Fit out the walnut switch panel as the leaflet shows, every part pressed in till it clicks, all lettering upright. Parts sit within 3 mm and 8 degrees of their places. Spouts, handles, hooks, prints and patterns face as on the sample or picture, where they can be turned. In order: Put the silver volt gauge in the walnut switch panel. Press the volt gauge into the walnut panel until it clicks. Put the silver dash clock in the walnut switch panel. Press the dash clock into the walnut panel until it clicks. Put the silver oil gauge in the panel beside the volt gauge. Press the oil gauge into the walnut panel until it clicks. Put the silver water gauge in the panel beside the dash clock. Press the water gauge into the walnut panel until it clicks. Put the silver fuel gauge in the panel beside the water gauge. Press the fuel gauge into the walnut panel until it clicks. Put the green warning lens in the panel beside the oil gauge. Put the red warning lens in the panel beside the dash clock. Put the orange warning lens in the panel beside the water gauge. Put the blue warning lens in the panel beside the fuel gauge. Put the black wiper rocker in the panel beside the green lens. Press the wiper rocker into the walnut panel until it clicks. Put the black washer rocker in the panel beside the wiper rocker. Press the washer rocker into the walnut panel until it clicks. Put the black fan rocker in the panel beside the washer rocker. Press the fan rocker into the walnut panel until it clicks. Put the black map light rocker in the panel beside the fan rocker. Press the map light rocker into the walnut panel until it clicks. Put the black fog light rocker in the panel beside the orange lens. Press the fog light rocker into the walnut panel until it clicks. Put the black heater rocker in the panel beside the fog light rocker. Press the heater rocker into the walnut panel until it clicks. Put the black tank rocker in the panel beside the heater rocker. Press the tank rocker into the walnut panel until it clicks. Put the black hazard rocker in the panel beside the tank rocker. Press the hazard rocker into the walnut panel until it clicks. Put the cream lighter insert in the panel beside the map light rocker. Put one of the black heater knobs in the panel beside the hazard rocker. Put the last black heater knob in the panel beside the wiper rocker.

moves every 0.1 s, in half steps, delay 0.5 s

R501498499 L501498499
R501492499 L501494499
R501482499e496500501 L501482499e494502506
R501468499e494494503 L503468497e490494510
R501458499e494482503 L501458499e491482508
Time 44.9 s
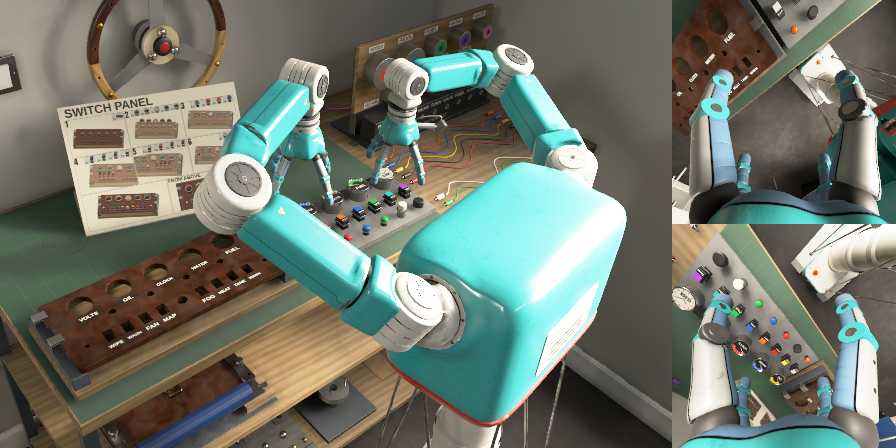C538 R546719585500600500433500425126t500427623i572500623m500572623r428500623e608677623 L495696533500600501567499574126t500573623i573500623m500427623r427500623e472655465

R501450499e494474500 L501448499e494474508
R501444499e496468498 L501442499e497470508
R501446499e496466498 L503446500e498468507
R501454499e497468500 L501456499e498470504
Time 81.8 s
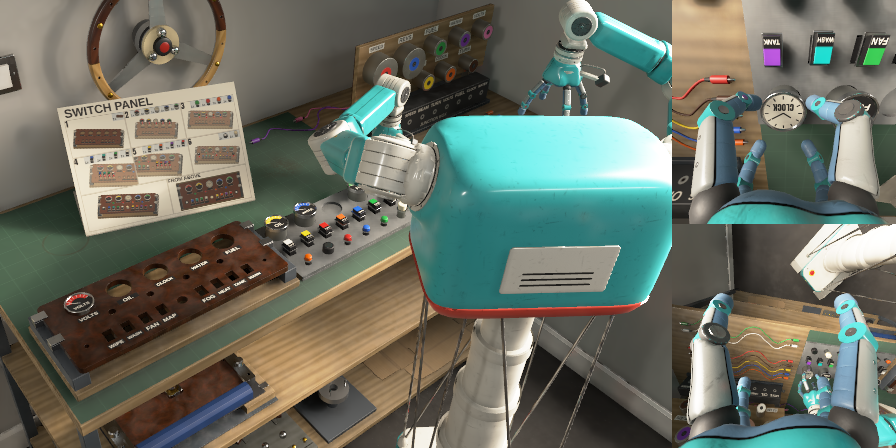C538 R635693610500600500400500491126t500427623i572500623m500572623r428500623e701667600 L547758646500600500493500400067t500540623i540500623m500460623r460500623e513706582

hold
hold
Lt500499500i499500500m500501500r501500500
L500498497t500495500i495500500m500505500r505500500
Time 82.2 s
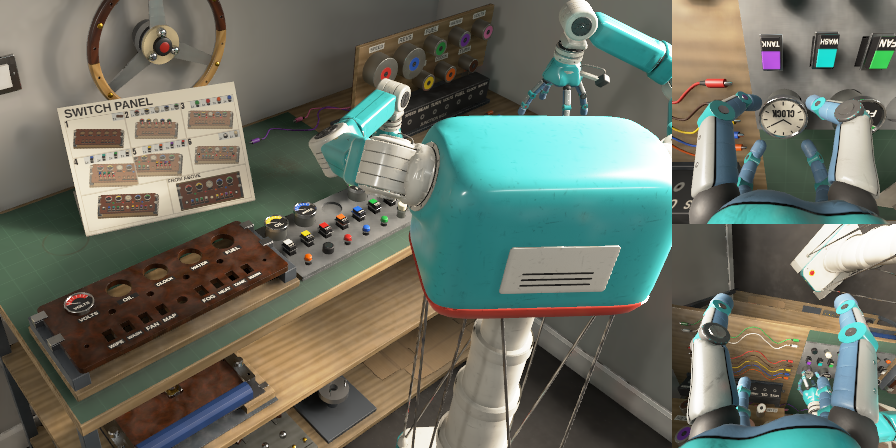C538 R635693610500600500400500491126t500427623i572500623m500572623r428500623e701667600 L548761645500600500493500400067t500540623i540500623m500460623r460500623e513708581

hold
Lt500494500i495500500m500505500r505500500
Lt500494500i495500500m500506500r506500500
Lt500494500i499500500m500506500r506500500
Lt500500499i501500500m500501500r503500500
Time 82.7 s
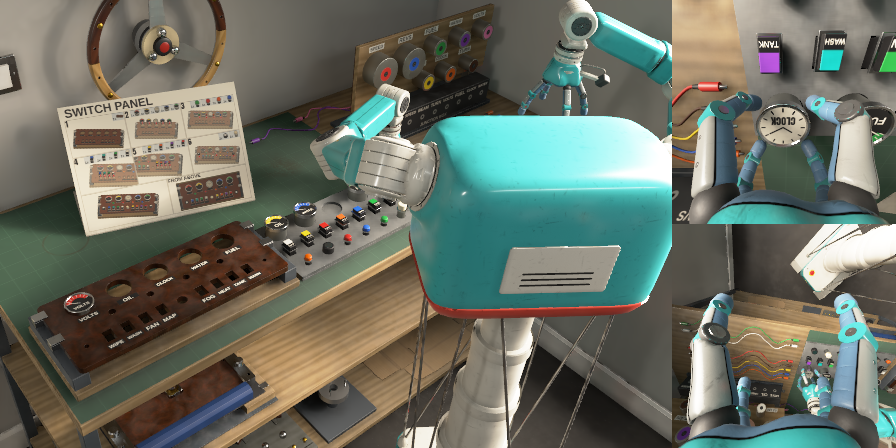C538 R635693610500600500400500491126t500427623i572500623m500572623r428500623e701667600 L548764645500600500492500400066t500539623i539500623m500460623r461500623e514709581

L501498499t500492497i489500497m500511497r510500497
Lt500484494i478500493m500522492r520500492
Lt500479492i471500489m500529488r527500488
L500494500m500528489
L499488499i473500490r526500489
L500476497
L499458496
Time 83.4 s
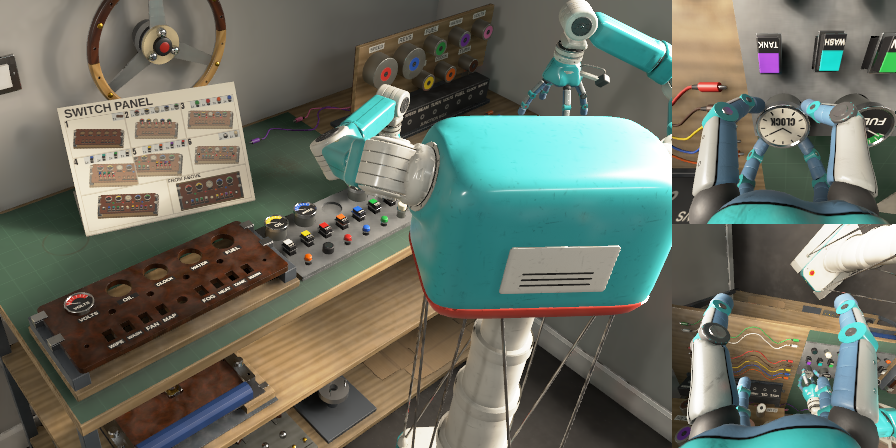C538 R635693610500600500400500491126t500427623i572500623m500572623r428500623e701667600 L548764645500600500493500400054t500533623i535500623m500466624r468500624e514709581

L492444491
L472438474
L450442456
L434460442
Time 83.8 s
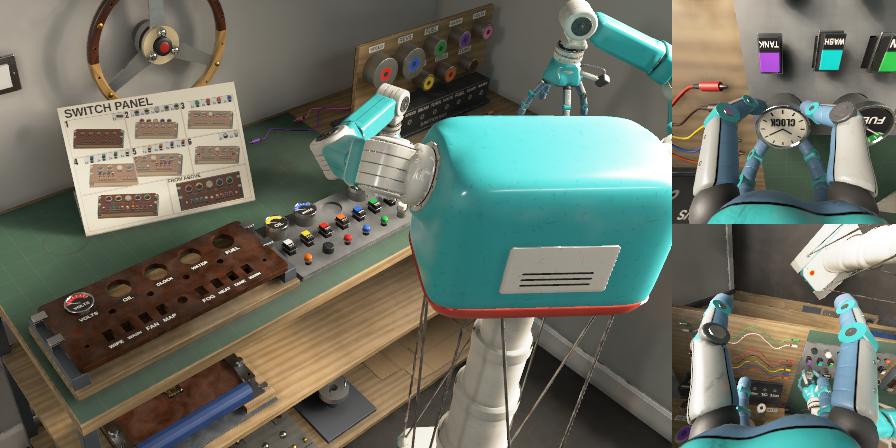C538 R635693611500600500400500491126t500427623i572500623m500572623r428500623e701667600 L548763645500600500493500400052t500532623i533500623m500467623r469500623e514709581

L427480434e415506448
L424490431e408490444
L424492431e414484441
L424492431
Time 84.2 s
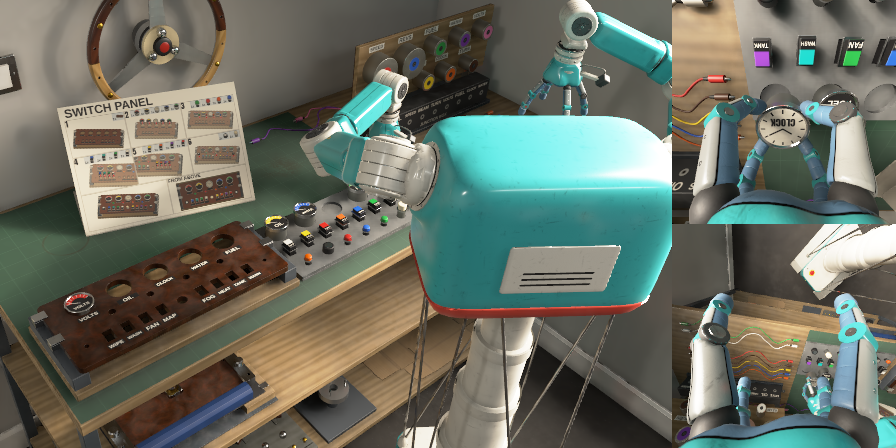C538 R635693611499600500400499491126t500427623i572500623m500572623r428500623e701667600 L544752642500600500493500400052t500532623i533500623m500467623r469500623e508707580

L425492433
L425492433
L424492434
L424492434
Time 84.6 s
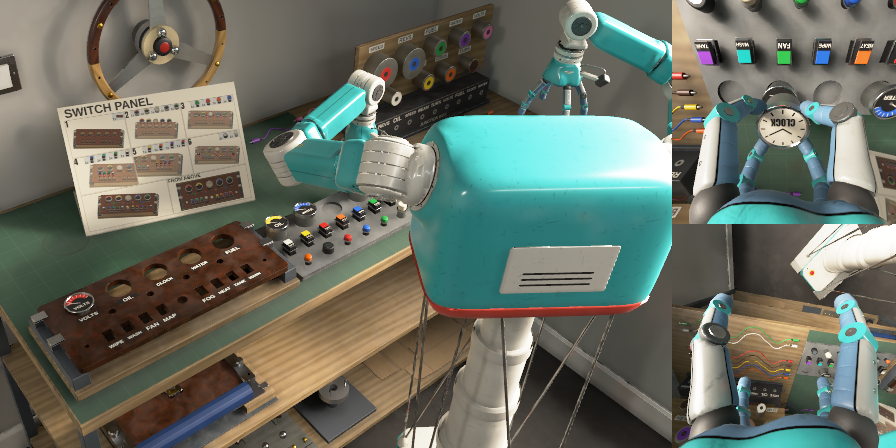C538 R635693611500600500400500491126t500427623i572500623m500572623r428500623e701667600 L527748628500600501493501400052t500532623i533500623m500467623r469500623e490707570

L425492433
L427490434
L427490434
L432492440
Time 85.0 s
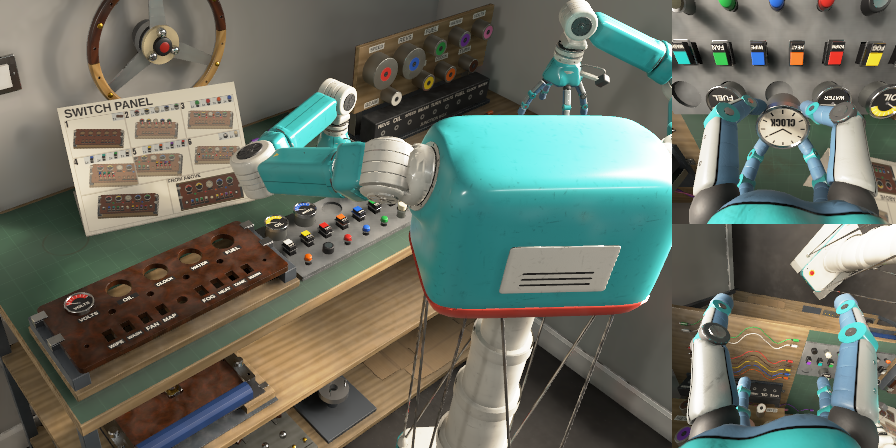C538 R635693610500600500400500491126t500427623i572500623m500572623r428500623e701667600 L511747613500600501493501400051t500532623i533500623m500467623r469500623e474704554

L442494450
L465494469
Lt500481493m501527489
hold
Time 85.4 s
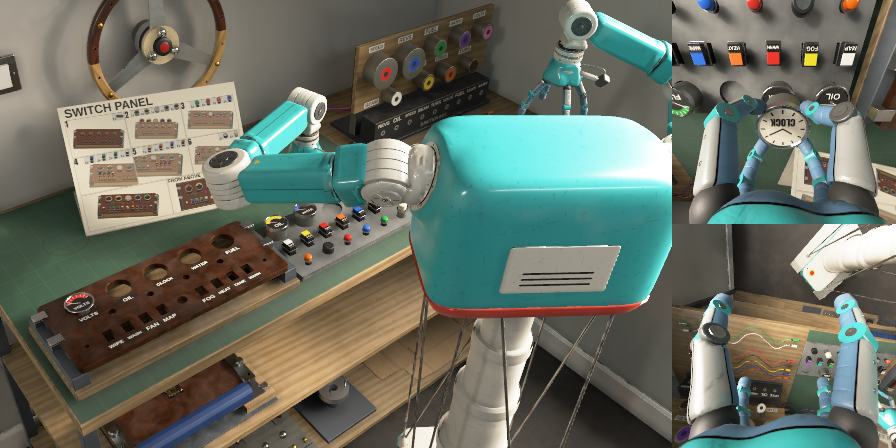C538 R635693610500600500400500491126t500427623i572500623m500572623r428500623e701667600 L494746599500600501493501400051t500532623i533500623m500467623r469500623e462698536

Lm501527489
Li473500489m501527489
R500490497 L500490497m501527489
R500478497e500484500 L499478499m501527489e499478501
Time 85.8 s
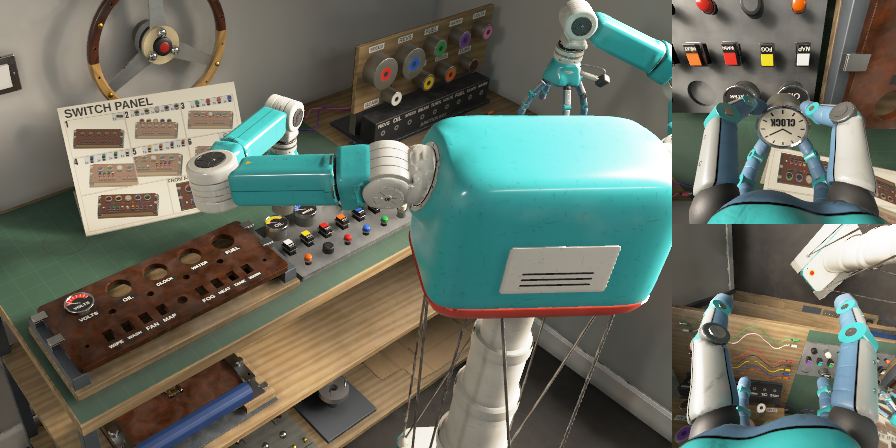C538 R635693610500600500400500491126t500427623i572500623m500572623r428500623e701667600 L484745590500600501493501400051t500532623i533500623m500467623r469500623e457690522

R501464499e497472500 L500464500m501527489e499464501
R501452499e497464500 L500452500m502527489e499458501
R500460497e497468500 L500458497m502527489e500464500
R499464499e500468500 L500462497m502527489e500464500
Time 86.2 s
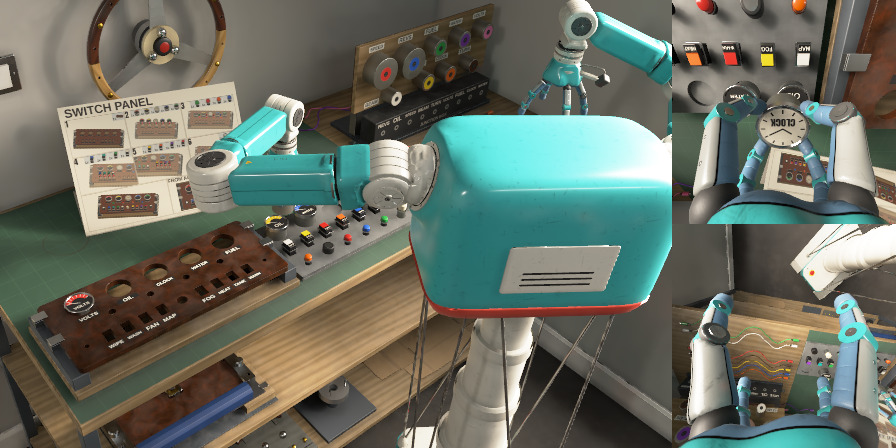C538 R635693610500600500400500491126t500427623i572500623m500572623r428500623e701667600 L484745590500600501493501400052t500532623i533500623m500467623r469500623e457690522

R499466499e500468500 L501466499m502527489e500466500
R501464499e500468500 L501464499m502527489e501466501
R501458499e500464500 L501458499m502527489e500462500
R500458497e500464500 L500458497m502527489e500460500
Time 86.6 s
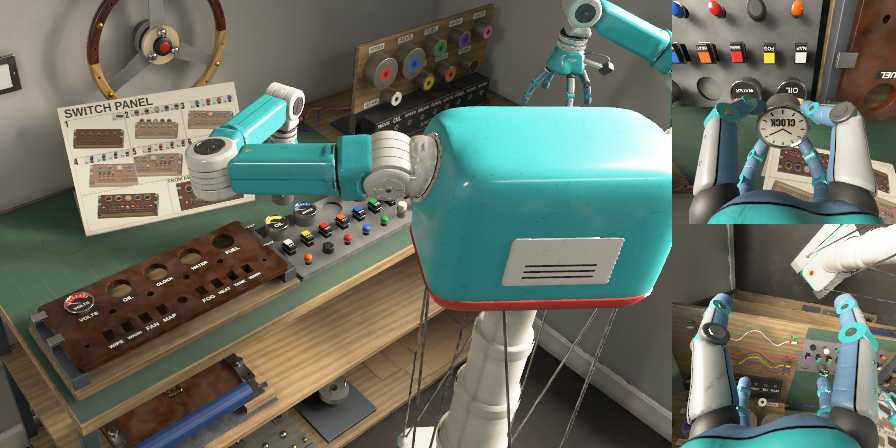C538 R635685610500600500400500491126t500427623i572500623m500572623r428500623e701661600 L484737591500600501493501400052t500532623i533500623m500467623r469500623e457684523

R500460497e500464500 L500460497m502527488e500462500
R500464497e500466500 L499462499m502527488e500464500
R501464499e500466500 L500462500m502527489e501464501
R501460499e500464500 L501458499m502527489e501460501
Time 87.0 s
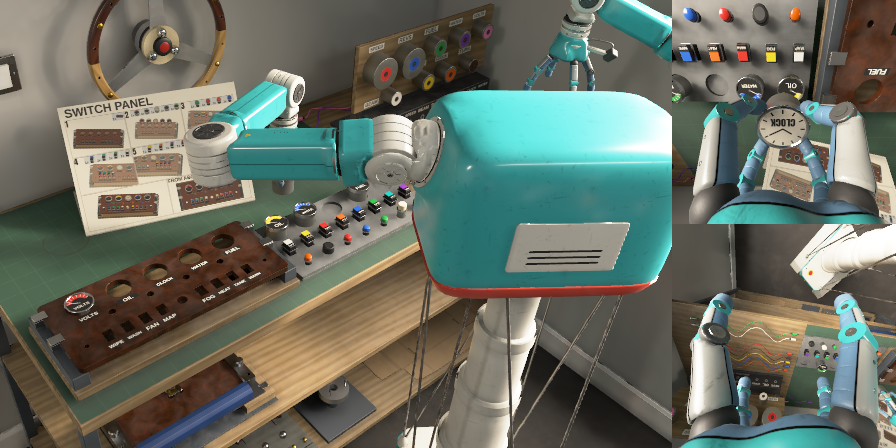C538 R635678610500600500400500491126t500427623i572500623m500572623r428500623e701654600 L484729590500600501493501400052t500532623i533500623m500467623r469500623e457676523

R500454497e500458500 L501454499m502527489e500456500
R500454497e500458500 L500454497m502527489e500456500
R500460497e500462500 L500460497m502527489e500458500
R501474499e501474499 L500474497m502527489e501470499
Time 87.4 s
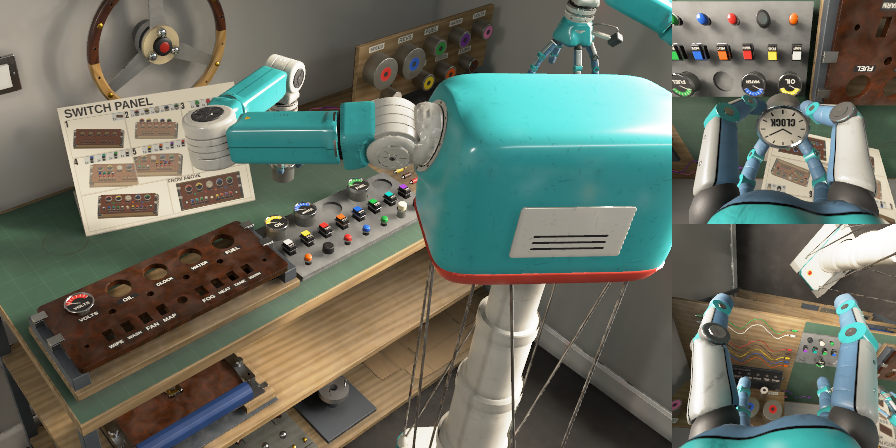C538 R635669610500600500400500491126t500427623i572500623m500572623r428500623e700646600 L484721590500600501493501400051t500532623i533500623m500467623r469500623e457667523

L501486499m502527489e501484501
Lm502527489
Lm502527489
R499494499 L499494499m502527489r526501489
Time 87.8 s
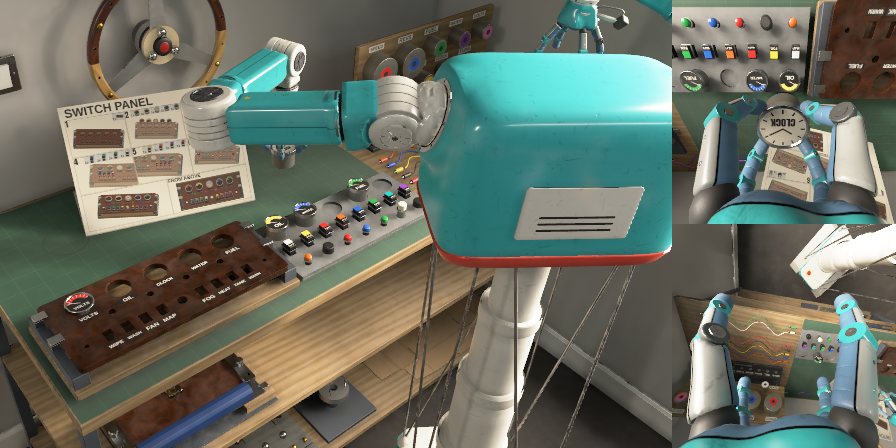C538 R635660610500600500400500491126t500427623i572500623m500572623r428500623e700637600 L484712591500600501493501400051t500532623i533500623m500467623r469500623e457658523

Li473501489m502527489r526501489
R500496497 L497498494i473501489m502527489r526501489
L478508480i473501489m502527489r526501489
L457518461i473501489m502527489r526501489
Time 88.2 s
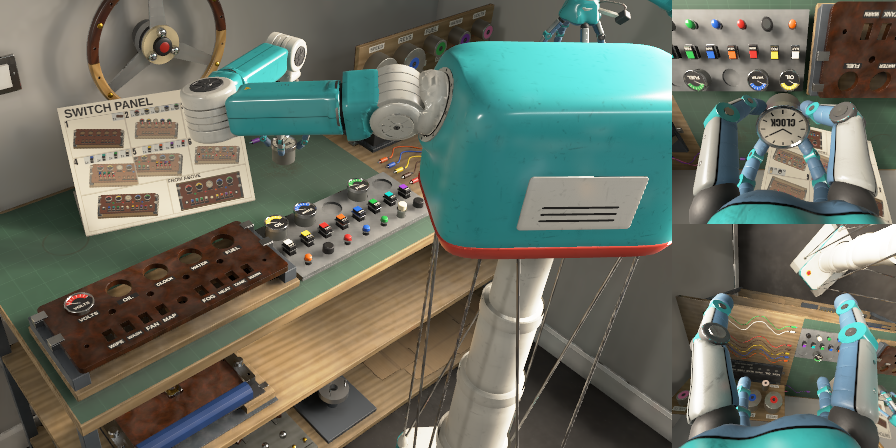C538 R635658610500600500400500491126t500427623i572500623m500572623r428500623e701633599 L484710591500600501493501400051t500532623i533500623m500467623r469500623e457654523

L441526446i473501489m502527489r526501489
L432530440i473501489m503527489r526501489
L430532437i473501489m503527489r526501489
L431534439i473501489m503527489r526501489
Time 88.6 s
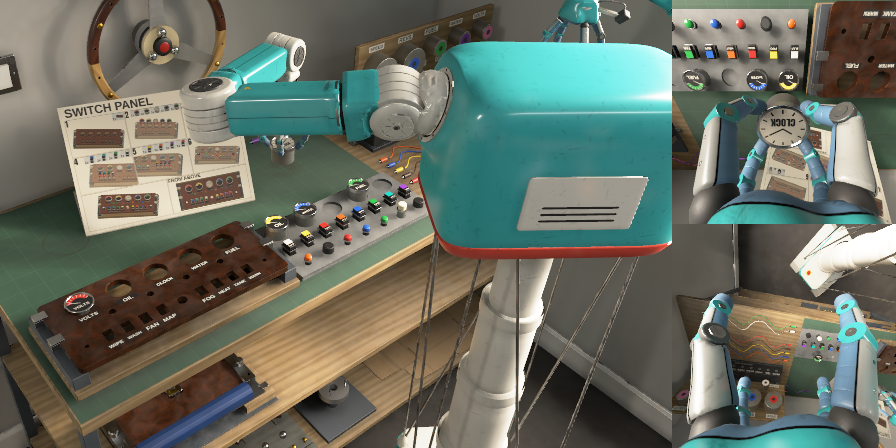C538 R635658611500600500400500491126t500427623i572500623m500572623r428500623e701633600 L483710590500600501493501400051t500532623i533500623m500467623r469500623e457653522

L432534440i473501489m503527489r526501489
L431532439i473501489m503527489r526501489
L429532440i473501489m503527489r526501489
L429532440i473501489m503527489r526501489
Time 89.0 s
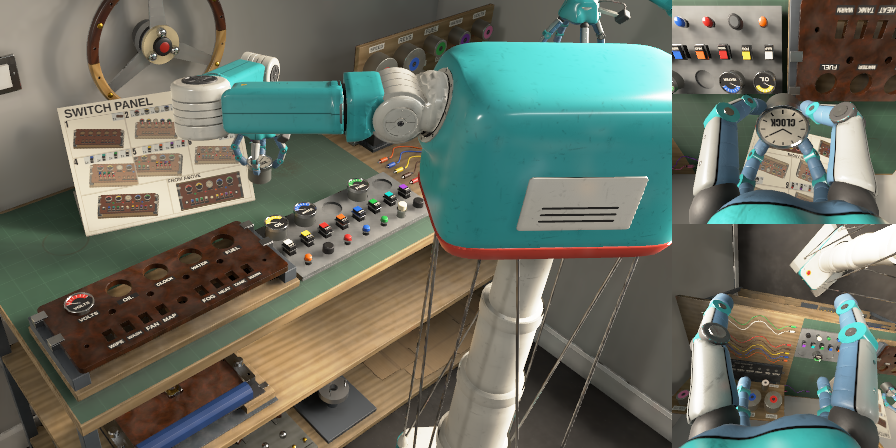C538 R634658610500600500400500491126t500427623i572500623m500572623r428500623e701633600 L469717578500600501493501400051t500532623i533500623m500467623r469500623e455646511

L429532440i473501489m503527489r526501489
L428534439i473501489m503527489r526501489
L431534439i473501489m503527489r526501489
L431534439i473501489m503527489r526501489
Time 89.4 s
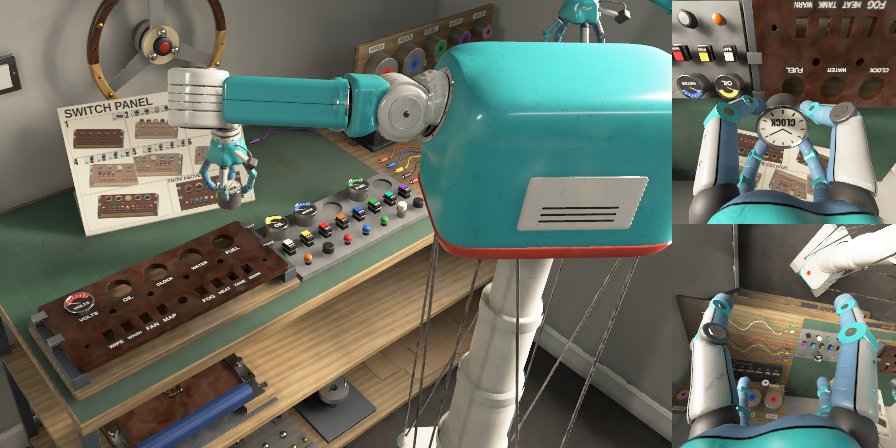C538 R635658610500600500400500491126t500427623i572500623m500572623r428500623e701633600 L454725565500600501493501400051t500532623i533500623m500467623r469500623e455637502

L429534440i473501489m503527489r526501489
L432536443i473501489m503527489r526501489
L446536455i473501489m503527489r526501489
L461534468i473501489m503527489r526501489
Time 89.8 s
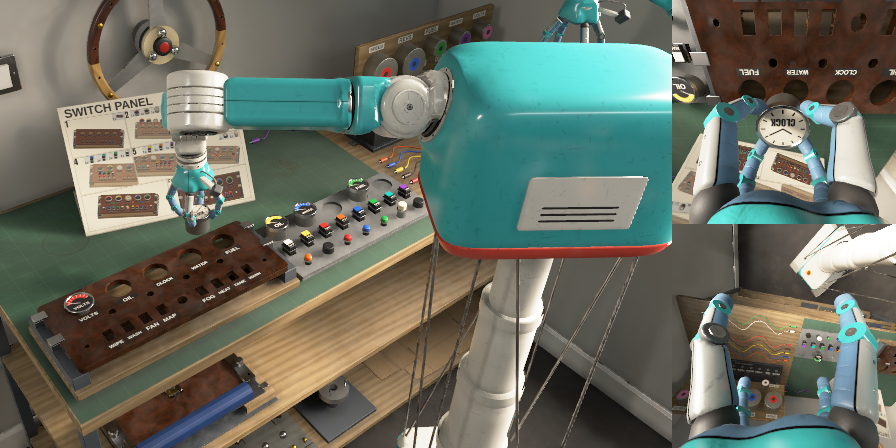C538 R635658610500600500400500491126t500427623i572500623m500572623r428500623e701633600 L438733552500600501493501400051t500532623i533500623m500467623r469500623e456636496

L481522482i473501489m503527489r526501489
L494508494i473501489m503527489r526501489
L501500499i473501489m503527489r526501489
Li473501489m503527489r526501489
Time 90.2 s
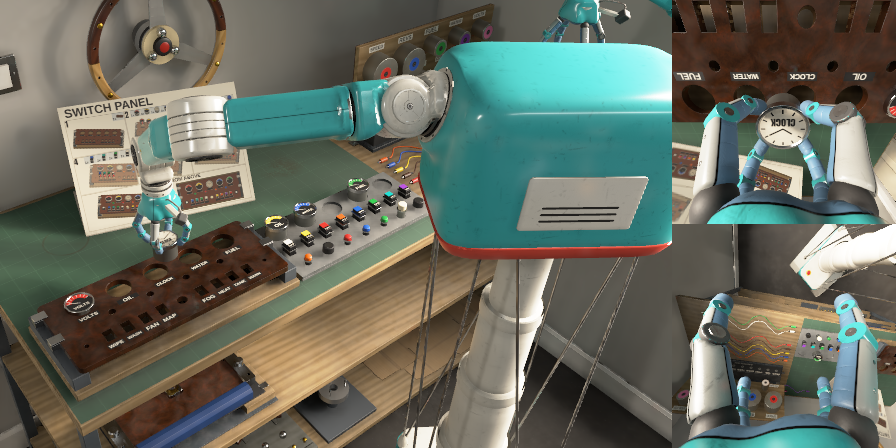C538 R635658610500600500400500491126t500427623i572500623m500572623r428500623e701633600 L423742539500600501493501400051t500532623i533500623m500467623r469500623e457644491

Li473501489m503527489r526501489
Li473501489m503527489r526501489
Li473501489m503527489r526501489
L500502500i473501489m503527489r526501489
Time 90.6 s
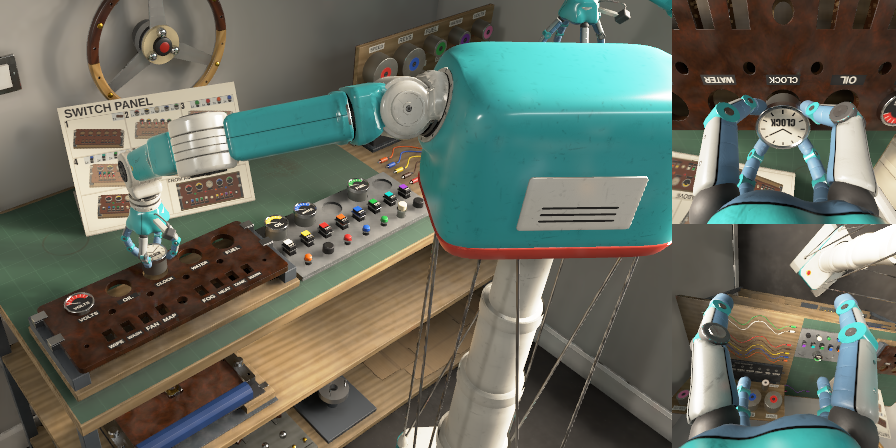C538 R635658610500600500400500491126t500427623i572500623m500572623r428500623e701633600 L419747536500600501493501400051t500532623i533500623m500467623r469500623e458651490

L500508500499500499500i473501489m503527489r526501489
L499510499i473501489m504527489r526501489
L499508499i473501489m504527489r526501489
L501508499i473501489m504527489r526501489
L500506500i473501489m504527489r526501489
L500504500i473501489m504527489r526501489
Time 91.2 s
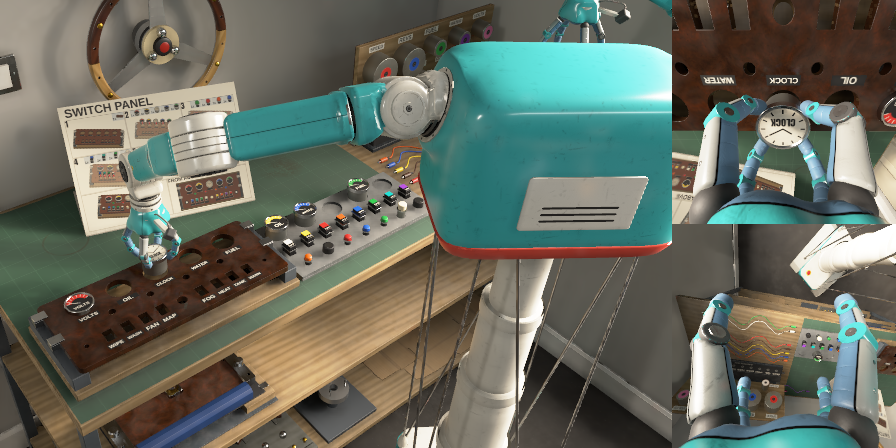C538 R635658610500600500400500491126t500427623i572500623m500572623r428500623e701633600 L419747536500600501493501400051t500532623i533500623m500467623r469500623e458651490

Li473501489m504527489r526501489
Li473501489m504527489r526501489
Li473501489m504527489r526501489
L500498497i473501489m504527489r525501489
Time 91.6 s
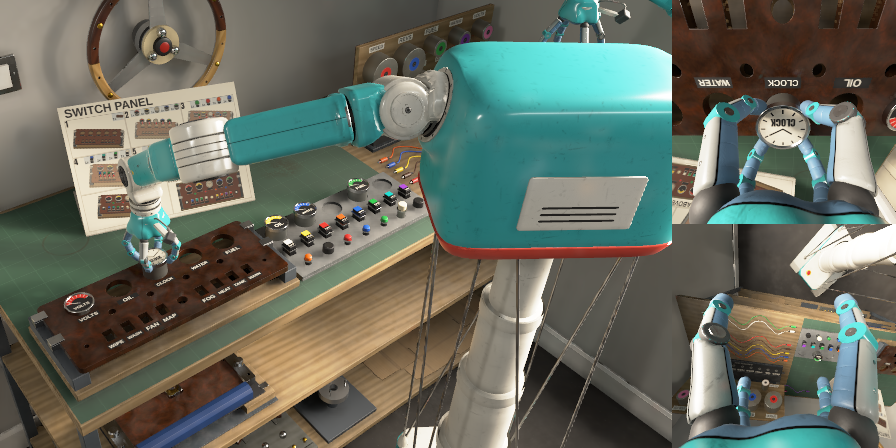C538 R635658610500600500400500491126t500427623i572500623m500572623r428500623e701633600 L419750536500600500493500400051t500532623i533500623m500467623r469500623e458654491

L500510497i473501489m504527489r525501489
L500526500i473501488m504527489r525501489
L500526500i473501489m504527490r525501490
L500518500i473501489m504527490r525501490
L500506500i473501489m504527489r525502490
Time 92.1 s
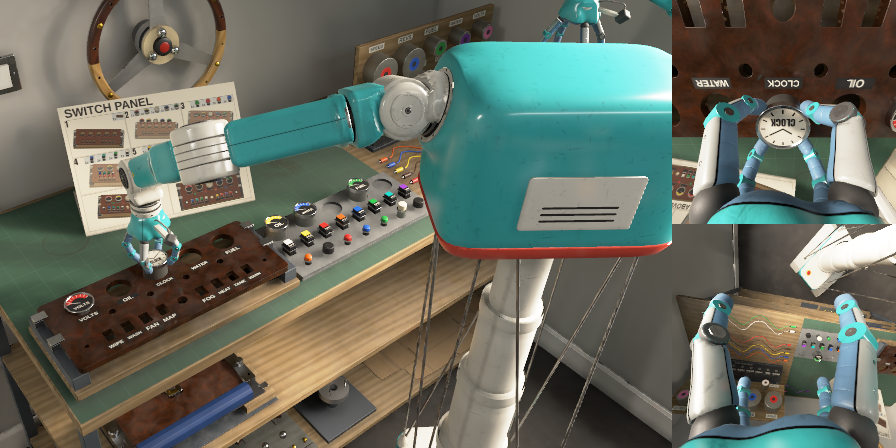C538 R635658610500600500400500491126t500427623i572500623m500572623r428500623e701633600 L419751536500600500493500400051t500532623i533500623m500467623r469500623e458655491

Li473502489m504527489r525502490
Li473502489m504527489r525502490
Li473502489m504527489r525502490
Lt500485495i477501492m502522492r521501492
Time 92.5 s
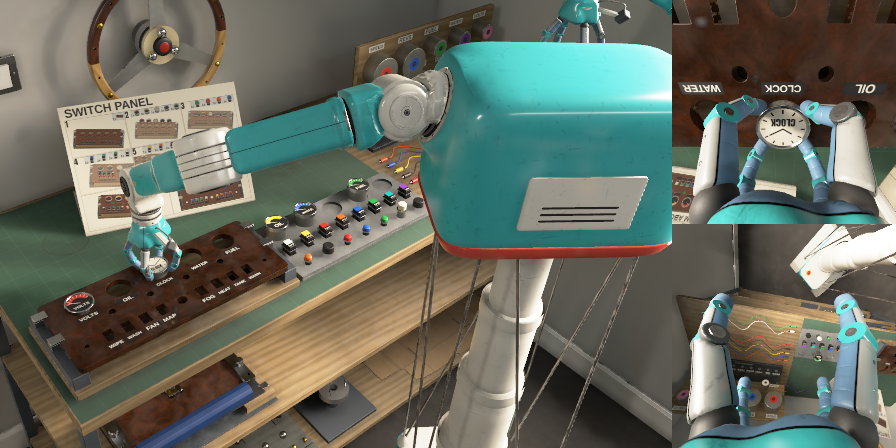C538 R634658610500600500400500491126t500427623i572500623m500572623r428500623e701633600 L419756536501600500493500400051t500532623i533500623m500467623r469500623e459659492

Lt500494499i491501498m501509498r508501498
Lt500501500i501500500m500499500r499500500
Lt500502500i502500500m500498500r498500500
L499494499t500503500i503500500m500497500r497500500
L500488497t500503500i503500500m500497500r497500500
L501480499
L501482499t500502500i501500500r497500500
L500488500
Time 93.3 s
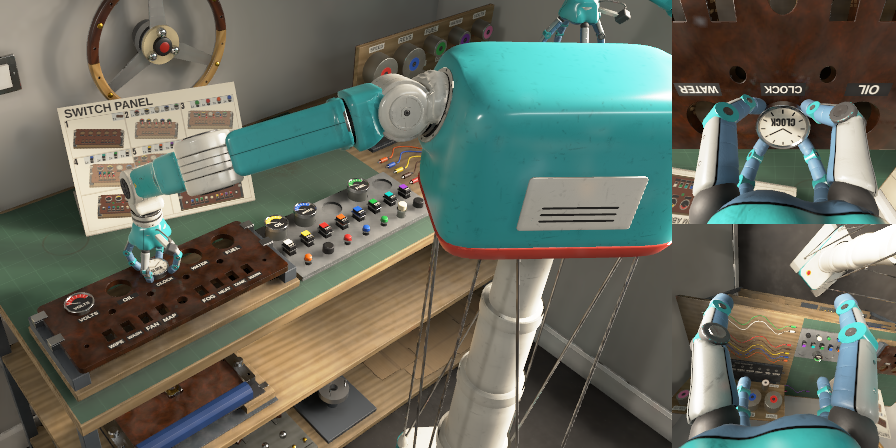C538 R635658610500600500400500491126t500427623i572500623m500572623r428500623e701633600 L419757536500600500493500400055t500534623i535500623m500465623r467500623e459660493

L500494500501500499500
Lt500501500
hold
hold
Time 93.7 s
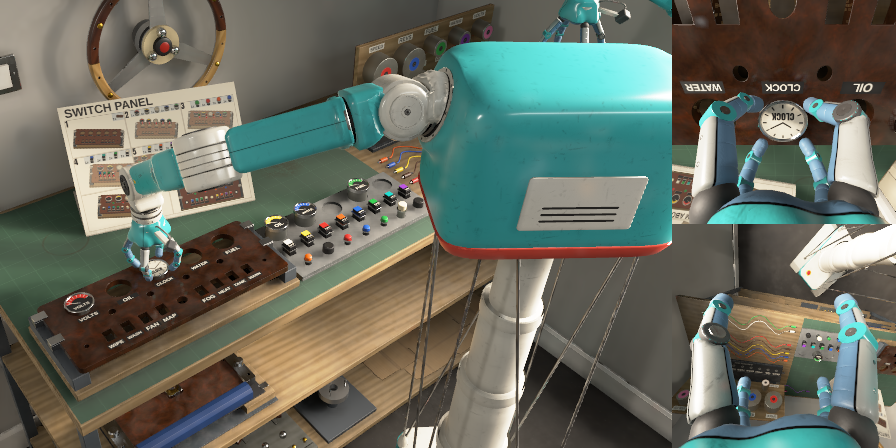C538 R635658610500600500400500491126t500427623i572500623m500572623r428500623e701633600 L419754536500600500493500400061t500537623i538500623m500463623r464500623e459658492

L500496497t500492500i493500500m500508500r507500500
Lt500488500i488500500m500512500r512500500
Lt500488500i488500500m500512500r512500500
Lt500496499i494500499m500506499r506500499
L501500499t500488496i483500494m500517494r517500494
Lt500496499i495500499m500505499r505500499
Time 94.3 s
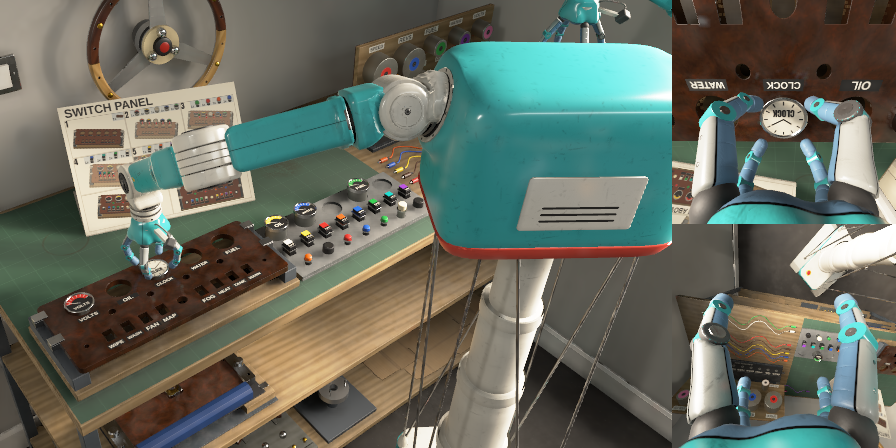C538 R635658610500600500400500491126t500427623i572500623m500572623r428500623e701633600 L419753536501600501493501400063t500538623i538500623m500462623r462500623e459657492

L500500500t500489496i486500494m500515494r514500494
L500502500t500505502i506500503m500494503r494500503
L500504497m500492503
L500508497t500507503
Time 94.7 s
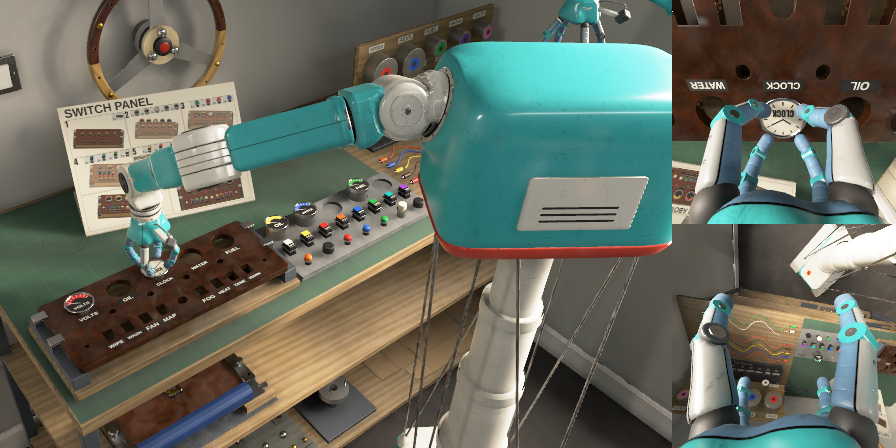C538 R635658610500600500400500491126t500427623i572500623m500572623r428500623e701633600 L419753536501600501493501400039t500526623i527500623m500474623r473500623e459657492

L500514500
L500518500r497500501
L500526500i502500501m500497501
L500532500m500496501r496500501
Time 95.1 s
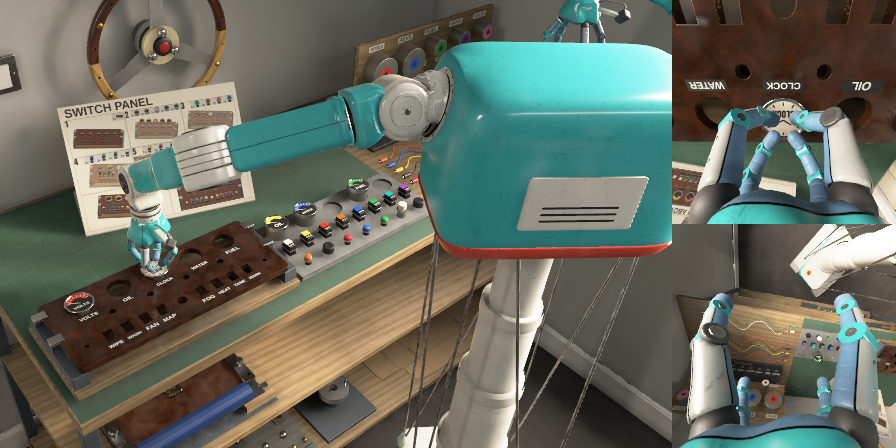C538 R635658610500600500400500491126t500427623i572500623m500572623r428500623e701633600 L419754536501600501493501400020t500518620i516500619m500485620r484500619e459658492

L500532500m500496502
Lt500502502i503500502r495500502
Lt500501501i501500501m500498501r498500501
Lt500496499i493500498m500506498r506500498
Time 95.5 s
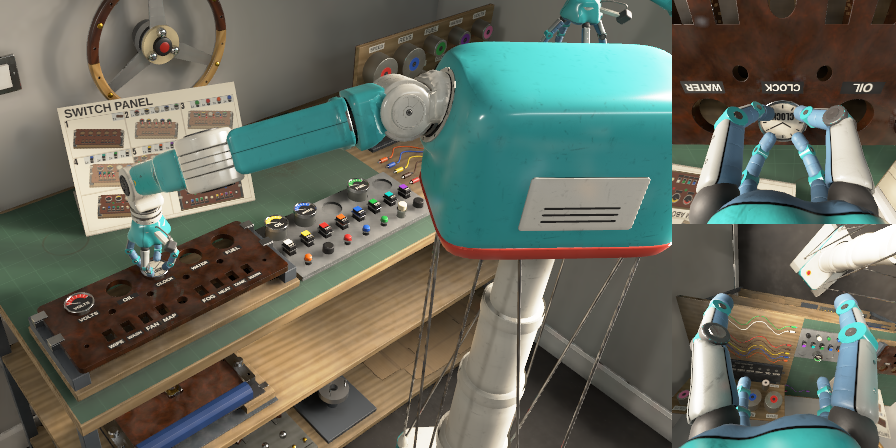C538 R635658610499600500400499491126t500427623i572500623m500572623r428500623e701633600 L419755536500600500493500400033t500524623i523500622m500478622r478500622e459659492

L500528500t500494498i490500497m500509497r509500497
L500508500t500499499i496500499m500503499r503500499
L501486504t500510502i511500502m500488502r488500502
L517472517t500517502i522500503m500478503r478500503
L539466529t500515501m500481502r480500502
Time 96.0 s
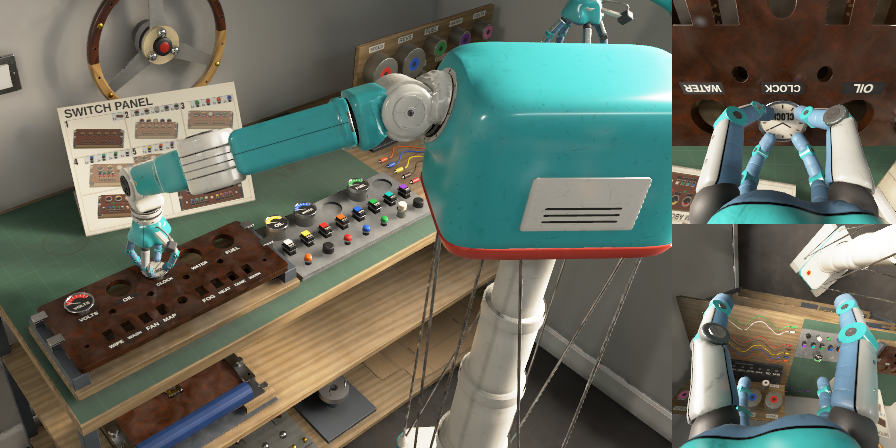C538 R636658610499600500400499491126t500427623i572500623m500572623r428500623e701633600 L419755536500600500493500400033t500524622i523500622m500478622r478500622e459660493

L561476544i512500501m500488501
L572490559t500503500
L577498567500500500500
L580498567
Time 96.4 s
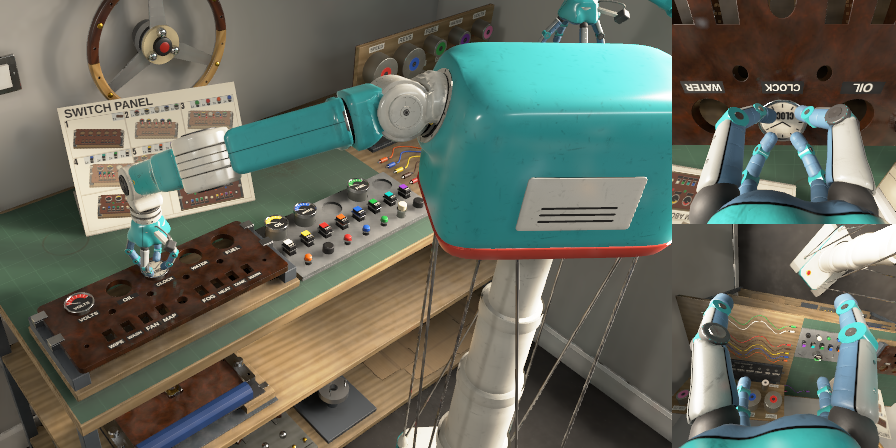C538 R634658610500600500400500491126t500427623i572500623m500572623r428500623e701633600 L419754536501600500493500400038t500528622i524500622m500476621r477500622e459659492

L583498567
L582500566
L580500567500500500500
L580498567
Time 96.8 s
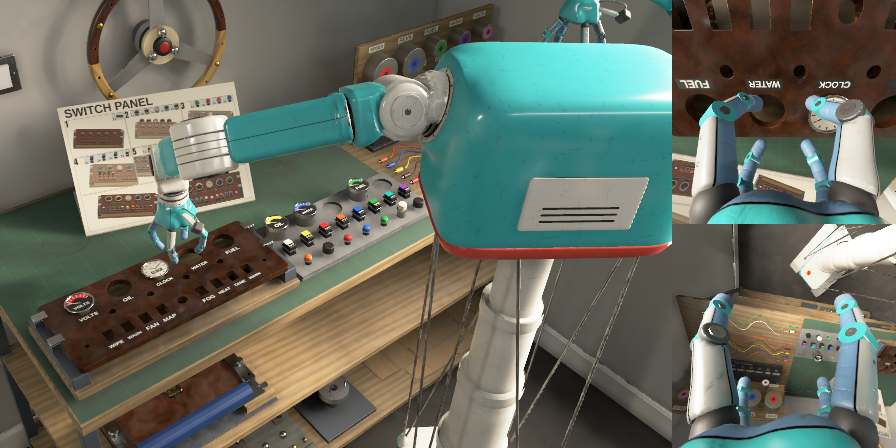C538 R634658610500600500400500491126t500427623i572500623m500572623r428500623e701633600 L433750547501600500493500400065t500539623i539500623m500461623r461500623e458654493

L579498566
L582500566500502500500
L582502566
L576508563
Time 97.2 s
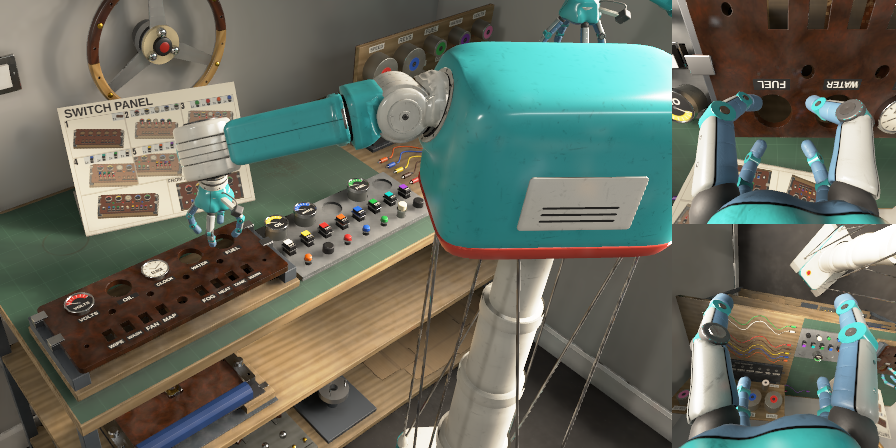C538 R635658610500600500400500491126t500427623i572500623m500572623r428500623e701633600 L451750563500600500493500400066t500539623i539500623m500461623r460500623e458658499

L559522551
L539534532
L519526515
L504510502
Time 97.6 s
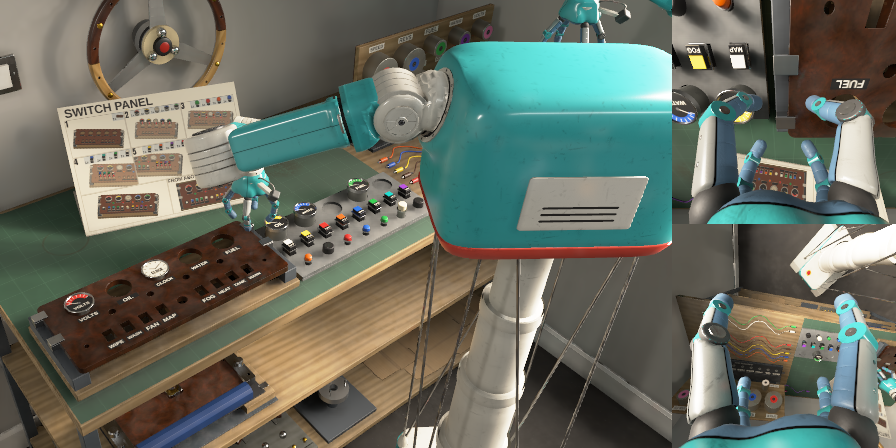C538 R635658610500600500400500491126t500427623i572500623m500572623r428500623e701633600 L469751578500600500492500400066t500539623i539500623m500461623r460500623e460668509

hold
hold
hold
L499514501501500501500
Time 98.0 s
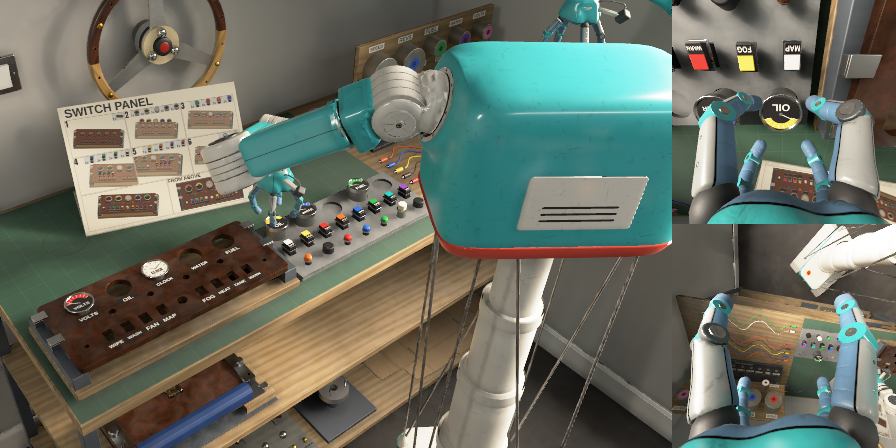C538 R635658611500600500400500491126t500427623i572500623m500572623r428500623e701633600 L481756588500600499492499400066t500539623i539500623m500461623r460500623e465678520

L496528504
L497530503
L499526501
L500514500
hold
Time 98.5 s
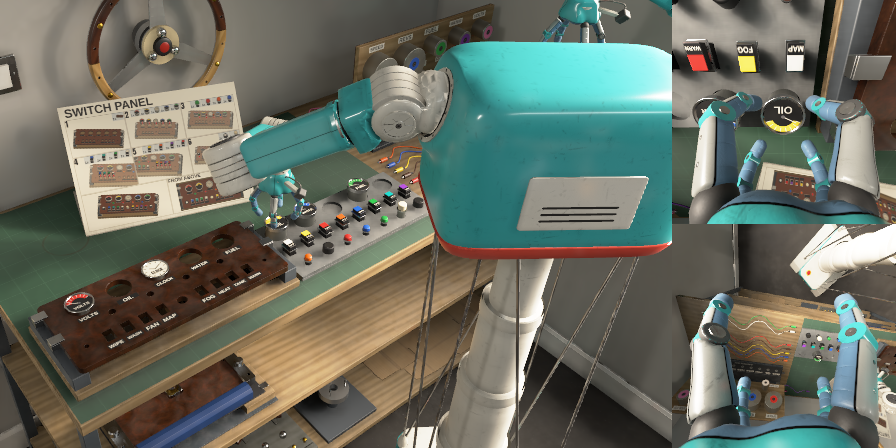C538 R635658610500600500400500491126t500427623i572500623m500572623r428500623e701633600 L481757588500600500492500400066t500539623i539500623m500461623r460500623e466679521

L500498497
L500498497500502500500
hold
hold
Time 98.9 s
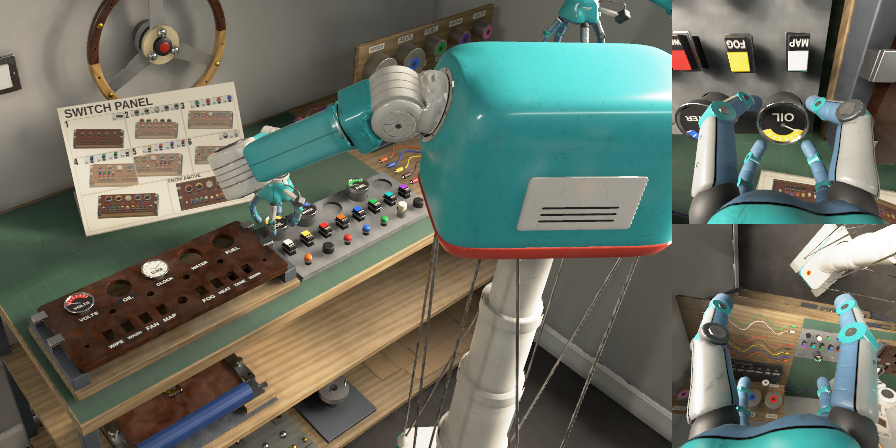C538 R635658611500600500400500491126t500427623i572500623m500572623r428500623e701633600 L480764589500600500492500400066t500539623i539500623m500461623r460500623e469683522

L500498500t500496501i496500500m500504500r504500501
Li495500500m500505500
Lt500495500i495500500m500505500r505500500
Lt500494500i494500500m500505500r505500500
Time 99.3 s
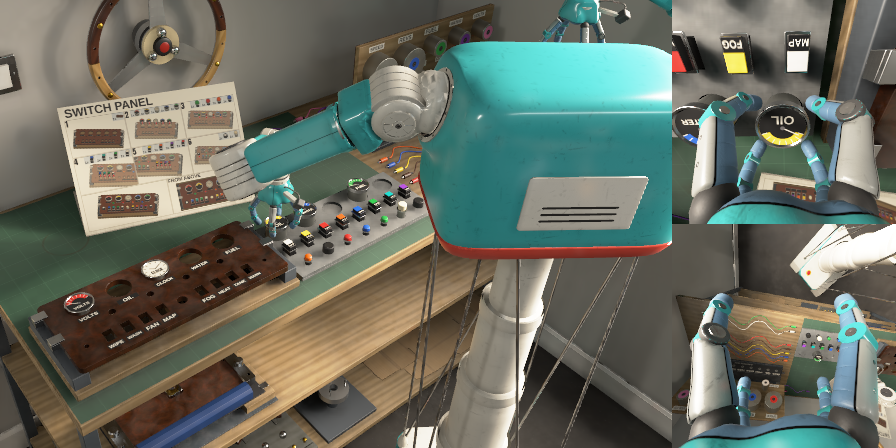C538 R635658610500600500400500491126t500427623i572500623m500572623r428500623e701633600 L480765589500600500491500400066t500539623i539500623m500461623r460500623e469683522

L499498499t500494500i500500499m500505500r506500500
Lt500500499i501500500m500502500r505500500
Lt500496499i494500499m500505499r504500499
Lt500488496i482500495m500515495r514500495
Lt500481494i473500491m500525491r523500491
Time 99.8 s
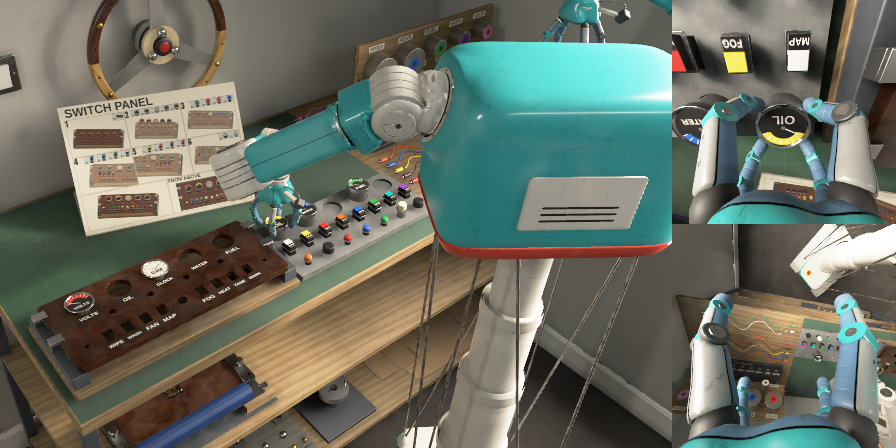C538 R635658610500600500400500491126t500427623i572500623m500572623r428500623e701633600 L480765589500600500491500400058t500536623i536500623m500464623r464500623e469683522

Lt500479492i471500488m500528489r526500489
L501490499m500527489
L501478499i472500489
L499458499
L494438494
L486420485
